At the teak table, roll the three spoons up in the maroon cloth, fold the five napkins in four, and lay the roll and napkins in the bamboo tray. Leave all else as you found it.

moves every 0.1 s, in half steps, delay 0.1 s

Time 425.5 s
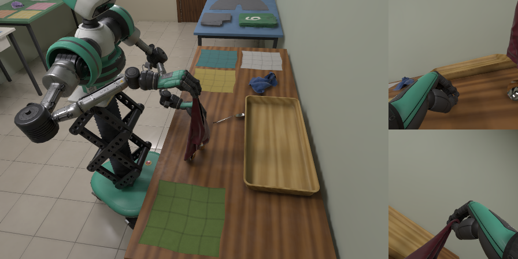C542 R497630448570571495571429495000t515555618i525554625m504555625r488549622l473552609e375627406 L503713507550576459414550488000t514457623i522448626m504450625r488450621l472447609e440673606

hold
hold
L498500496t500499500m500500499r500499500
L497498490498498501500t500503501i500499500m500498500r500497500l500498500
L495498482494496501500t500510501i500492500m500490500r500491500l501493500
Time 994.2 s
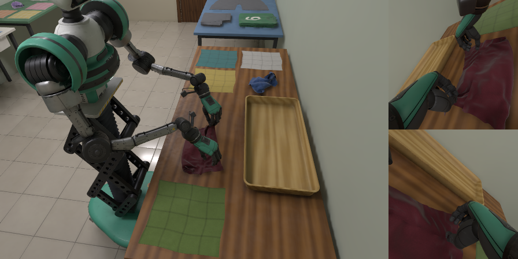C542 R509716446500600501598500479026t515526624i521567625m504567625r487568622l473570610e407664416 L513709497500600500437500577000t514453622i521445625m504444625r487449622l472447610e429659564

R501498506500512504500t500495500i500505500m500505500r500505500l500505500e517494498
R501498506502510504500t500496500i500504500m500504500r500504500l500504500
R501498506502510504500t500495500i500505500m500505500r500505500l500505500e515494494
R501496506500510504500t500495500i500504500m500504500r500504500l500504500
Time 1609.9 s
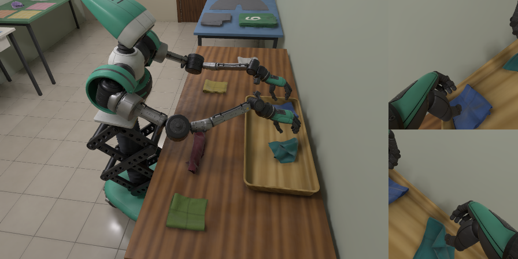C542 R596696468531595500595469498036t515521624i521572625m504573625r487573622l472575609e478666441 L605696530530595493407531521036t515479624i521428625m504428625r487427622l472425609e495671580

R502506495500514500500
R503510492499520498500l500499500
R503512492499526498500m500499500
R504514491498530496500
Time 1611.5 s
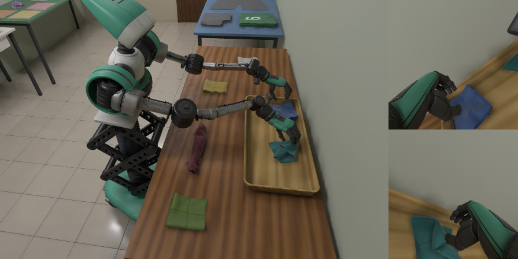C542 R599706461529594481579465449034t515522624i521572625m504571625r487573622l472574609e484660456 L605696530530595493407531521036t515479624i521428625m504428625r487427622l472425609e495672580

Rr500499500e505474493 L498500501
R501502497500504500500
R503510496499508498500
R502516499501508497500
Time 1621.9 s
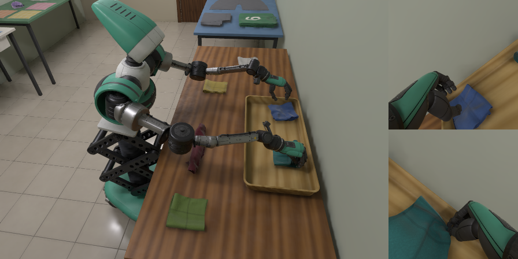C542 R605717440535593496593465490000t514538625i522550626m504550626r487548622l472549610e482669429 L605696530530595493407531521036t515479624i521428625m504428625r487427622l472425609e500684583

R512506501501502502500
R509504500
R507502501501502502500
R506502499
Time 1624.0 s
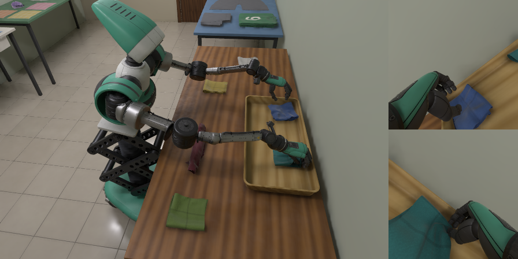C542 R608718440534594496593466488005t515537624i521557625m504557625r487557622l472559610e486669436 L605696530530595493407531521036t515479624i521428625m504428625r487427622l472425609e500684583

R497498499
hold
hold
R498498501t501497500i500503500m500503500r500502500l501502500
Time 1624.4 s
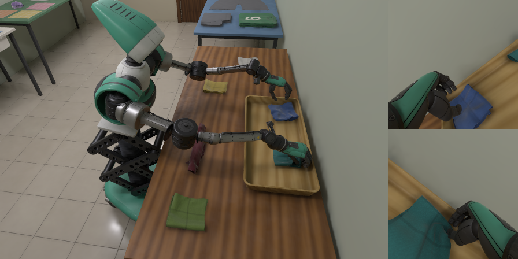C542 R607718440534594496593466488011t514534624i521560625m504560625r487561622l472563610e485669435 L605696530530595493407531521036t515479624i521428625m504428625r487427622l472425609e500684583

hold
Ri500502500
hold
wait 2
R497498499 L498500501501500502500
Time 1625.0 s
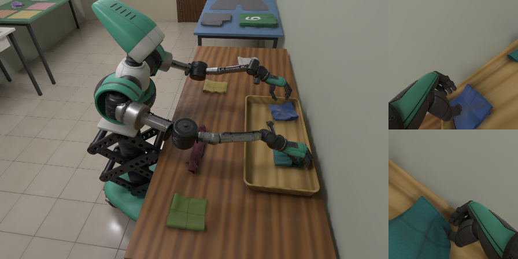C542 R607718440534594496593466488016t515531624i521562625m504563625r487563622l473565610e485668435 L605696530530595493407531521036t515479624i521428625m504428625r487427622l472425609e500684583

R497494499
R497488499t500499500i500501500r500501500l500501500 L497502504502500504500
R498482501 L497504508501498506500
R498476501m500501500r500502500l500502500 L497506511502496508500
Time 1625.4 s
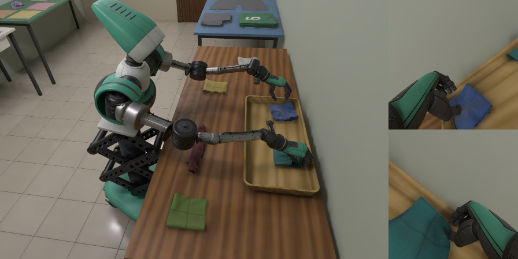C542 R607717440534594496593466488017t515531624i521563625m504563625r487563622l473565610e485668434 L605697531529596493407529522036t515479624i521428625m504428625r487427622l472425609e500684583

R498472501 L496506513501496511500
R498470501t500499500i500501500m500501500 L496508513501496511500
R496472500 L494510514502496512500
R492472502t500498500i500502500m500502500r501501500l500501500 L495512516504494512500
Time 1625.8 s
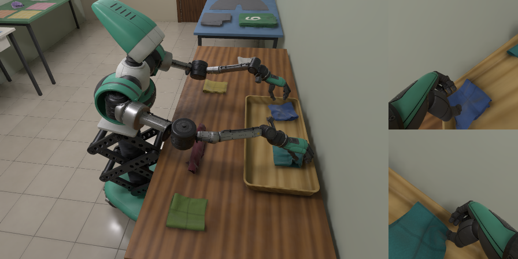C542 R607711440534594496593466488018t515530624i521564625m504564625r487565622l473567610e484666432 L604699533522597495404523519036t515479624i521428625m504428625r487427622l472425609e501682583

R488470506499500503500 L495510516504494512500
R480466513501500506500t500497500i500502500m500503500r500502500l500502500 L494508514502494512500
R470462520502500508500i500502500r500502500 L494508514502496512500
R464462521503500510500t500497500i500503500m500502500r500503500l500503500e486476469 L496508513502496512500
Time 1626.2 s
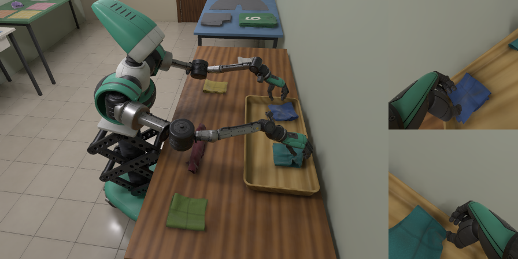C542 R604705442531595496594468488023t515528624i521566625m504566625r488566622l473568610e483664429 L603701536513599497402514515036t515479624i521428625m504428625r487427622l472425609e501681582

R462466522501500511500 L497508511503496510500
R465472520501500511500t500498500i500502500m500502500r500503500l500503500 L497506508
R473478517502500508500 L497504508502498504500
R485484510500500504500r500501500
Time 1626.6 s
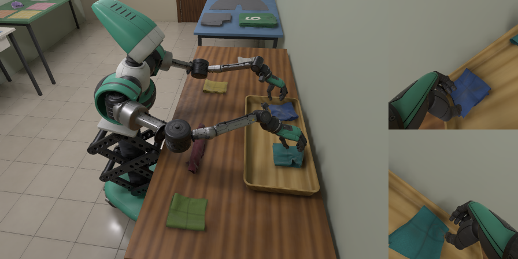C542 R596699446525597497596475488028t515525624i521568625m504568625r488569622l473571610e480660423 L602703539508600499401508514036t515479624i521428625m504428625r487427622l472425609e502680582

R493494504
hold
hold
hold
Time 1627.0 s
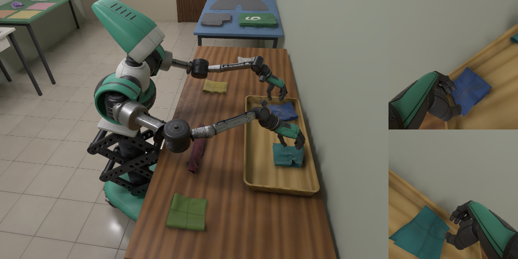C542 R595698447524597497596476488029t515525624i521569625m504569625r488570622l473572610e480659422 L602703539507600499401507513036t515479624i521428625m504428625r487427622l472425609e502680582

R499502503502500504500 L499500498499500503500t500499500i500501500m500501500r500501500l500501500
R497506506501500506500r500499500l500499500 L497504495500498504500t501495500r500502500l500502500
R493514513502500512500t500504500i500497500m500499500 L497508490501498506500t500498500m500502500
R490520516502500517500t500501500i500499500r500499500 L496514488502496508500t500497500m500501500r500502500l500502500
R490524519504500521500t500503500i500498500r500499500 L497516486501496511500t500494499i500504500m500502500r500502500
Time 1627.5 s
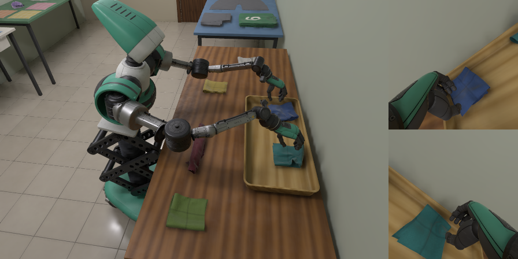C542 R594699448520598498597480488028t515525624i521568625m504569625r488569622l473571610e481659424 L601704538504600499401504512032t515476624i521429625m504429625r487428622l472427609e503679580

R489528522502500521500t500499500i499500500m500499500r500499500l500499500 L497520481501496511500t500501500i500500501m500499500r500502500l500502500
R488532524503500523500 L497520481501496511500t500497500i500501500m500501500
R487534523503500523500m500501500r500499500l500499500 L495522482501496511500t500501501i500501500m500502500r500502500l500502500
R488532520502500521500t500504499i500497499m500499500 L494520485501496511500t500499500m500501500
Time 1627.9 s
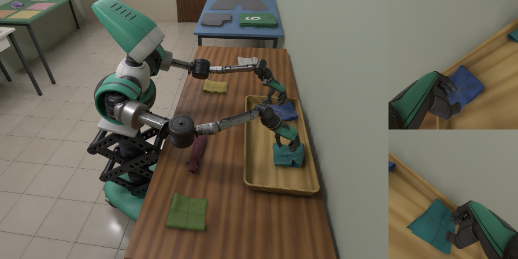C542 R591705452505600500599495487025t515527624i521567625m504568625r488568622l473570610e484660429 L601708535497600500401497510029t515474624i521430626m504429625r487431622l472429609e504677575

R490530519501500520500t500501500i501499500r500499500l500499500 L495520487501496511500t500495499i500505499m500501500r500502500l500502500
R492526515501500515500t500502500i500498500m500499500 L496520488501496506500t500499500i499500500
R496522509500500509500t501505499i500497499m500499499 L498518492500498504500t500496500i500501500m500501500
R497518504t500499500i500501500m500499500 L498516496t500502501m500502501
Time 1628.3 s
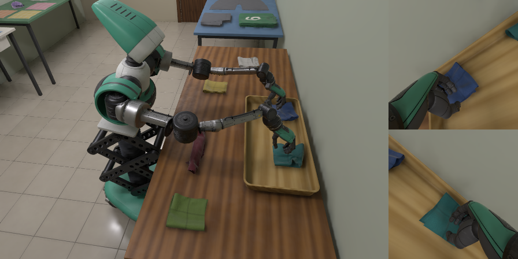C542 R589712456491600501599509488023t515528624i521566625m504567625r488567622l473569610e487661436 L600712532490600501401490507023t515470624i521434625m504431625r487433622l472431609e504674570

R498514501t500498501 L499512498t500499500m500501500
R500514500m500500501 L501512502t500503500i500501500m500502500
R500514500 L501514502t500502500
R500514500 L500514500
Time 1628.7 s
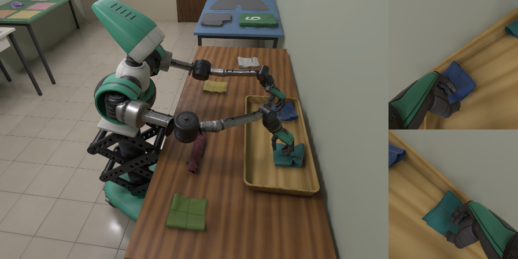C542 R588715457490599501599510487023t515527624i521566625m504566625r488567622l473569610e487662437 L600715532489599500401489507023t515471624i521433625m504433625r487433622l472431609e504675569

R500512500 L497514499
R500510500 L499510498
R498508501 L500508500
R498506501 L500506500
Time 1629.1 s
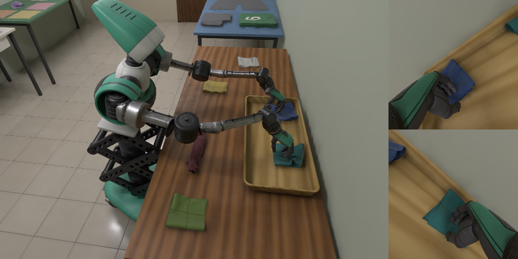C542 R589718457490599501599510487024t515527625i521566625m504566625r488567622l473569610e487663438 L600718532489599501401489507024t515472624i521434625m504434625r487433622l472431609e504676569

L498504501
hold
R500500500
hold
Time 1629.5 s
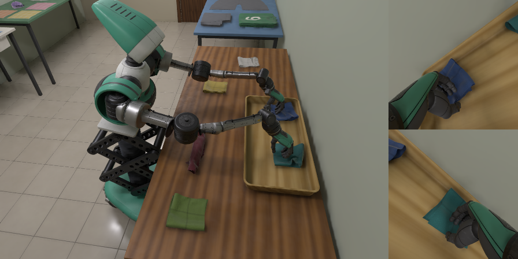C542 R588719457490599501599510487024t515527625i521566625m504566625r488567622l473569610e487664438 L600719532489599501401489507024t515472624i521434625m504434625r487433622l472431609e504676569

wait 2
L500500500m500499500
R500500500 L500502500
R500502500
R498504501 L500504500
R498504501
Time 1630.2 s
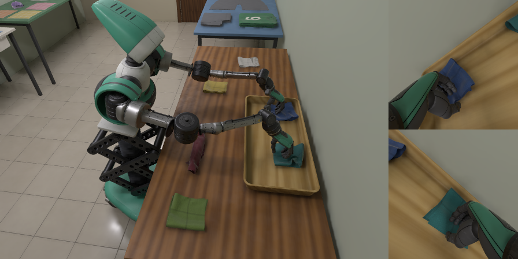C542 R588719457490599501599510487024t515527625i521566625m504566625r488567622l473569610e487664438 L600719532489599501401489507024t515473624i521434625m504434625r487433622l472431609e504676569

hold
L498502501
R500500500
hold
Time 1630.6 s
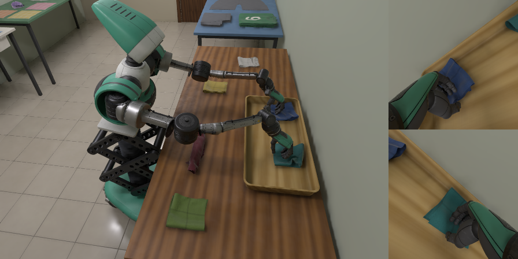C542 R588720457490599501599510487024t515527625i521566625m504566625r488567622l473569610e487664438 L600720532489599500401489507024t515473624i521434625m504434625r487433622l472431609e504677569

Lm500500501
hold
Li500499501
R500500500 L500502500
hold
R500502500 Lm500499500
R500504500 L498504501
hold
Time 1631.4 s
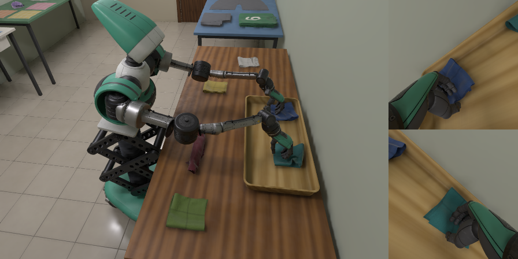C542 R588720457490599501599510487024t515527625i521566625m504566625r488567622l473569610e487664438 L600720532489599500401489507024t515473624i521434626m504434626r487433622l472431609e504677569

hold
R500502500501500502500 L500504500i500499500
hold
hold
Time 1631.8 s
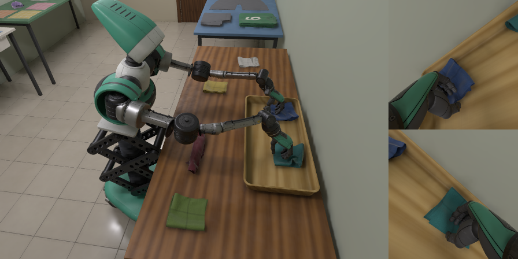C542 R588720457489599502599511488024t515527625i521566625m504566625r488567622l473569610e487665438 L600720532490599500401490507024t515473624i521434626m504433625r487433622l472431609e504677569

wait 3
R500504500
hold
L498504501i501498500
R499504503 L496504502501502502500
R500504504i500500501 L496504502501504502500
R501504506500498500500 L496504500500506500500i500499500
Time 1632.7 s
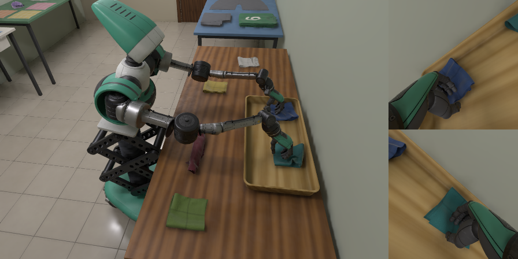C542 R588720457489599502599511487024t515527625i521566625m504566625r488567622l473569610e487665438 L599720532489599501401489507025t515473624i522433625m504433625r487433622l472431609e504677569

R501504506m500501500 L494506501500508500500
R500504509 L492506502500508500500
R500504509501498502500i501502500 L492504502501508502500
R500504509 L493504504501508502500i500501500
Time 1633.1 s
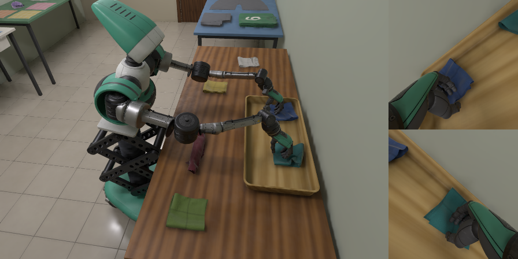C542 R588720458490599501599510488023t515527625i521565626m504567625r488567622l473569610e487665439 L598720532490600501401490512025t515473624i521432625m504433625r487433622l472431609e503679571

R499504507500498500500i501503500 L495504503501508502500
R500504509500498500500 L495504503501508502500m499500500
R499502507 L494504501501508502500i499501500
R501502506501498502500i500503501 L494504501498508501500
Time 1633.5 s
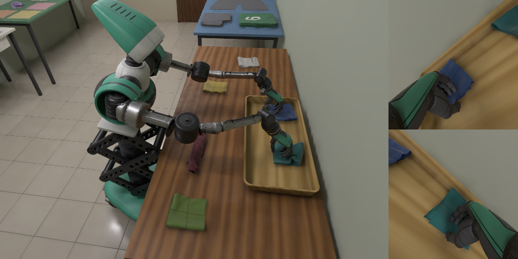C542 R589721459490599501599510490024t515527625i521566625m504567625r488567622l473569610e487665439 L597720532490599502402490518025t515473624i521433625m504433625r487433622l472431609e503680573

R500502504m500500501 L495504503498506501500i499501500m500501500
R500504504500498500500 L496504502
L498504501501502502500i500501500
R501504502 L498504501m501500500
